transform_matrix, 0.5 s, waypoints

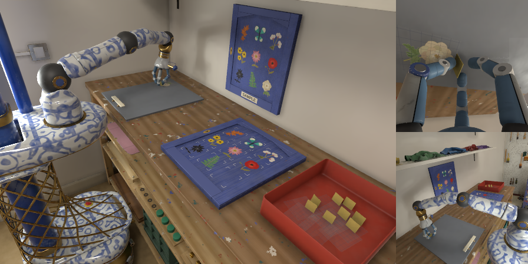R 617 226 32, -21 5 -98, -97 14 22, 23, tips 0 -20 147, 17 10 146, -17 10 147. Base. Camera -58 -1054 593, 51 67 -53, 81 -59 3
matrix: -0.144 -0.967 -0.212 0.617 -0.989 0.137 0.047 0.226 -0.016 0.217 -0.976 0.032; gripper: 0.023; thumb: 0.000 -0.020 0.147; index: 0.017 0.010 0.146; middle: -0.017 0.010 0.147
base: 0.000 0.000 0.000

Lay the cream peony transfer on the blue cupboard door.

matrix: -0.144 -0.967 -0.212 0.621 -0.989 0.137 0.047 0.226 -0.016 0.217 -0.976 0.030; gripper: 0.014; thumb: 0.000 -0.015 0.147; index: 0.014 0.008 0.146; middle: -0.012 0.007 0.147
